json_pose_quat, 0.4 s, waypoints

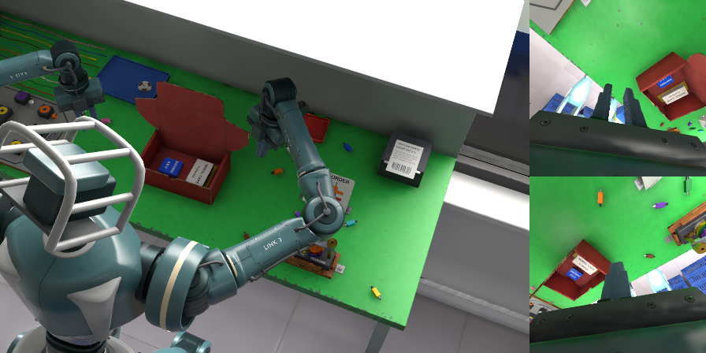R 499 -221 200, -8 14 -99, -50 -86 -8, 0. L 433 219 187, -9 -16 -98, 58 -81 8, 20. Base. Camera -481 -537 1511, 56 17 -81, 34 -94 3
{"right": {"position": [0.499, -0.221, 0.200], "rotation": [0.056, -0.963, 0.259, 0.059], "gripper": 0.000}, "left": {"position": [0.433, 0.219, 0.187], "rotation": [0.065, 0.949, 0.301, -0.070], "gripper": 0.020}, "base": [0.000, 0.000, 0.000]}

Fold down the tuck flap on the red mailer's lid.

{"right": {"position": [0.534, -0.195, 0.231], "rotation": [0.113, -0.841, 0.516, 0.115]}, "left": {"position": [0.492, 0.199, 0.204], "rotation": [0.131, 0.784, 0.592, -0.135], "gripper": 0.034}}
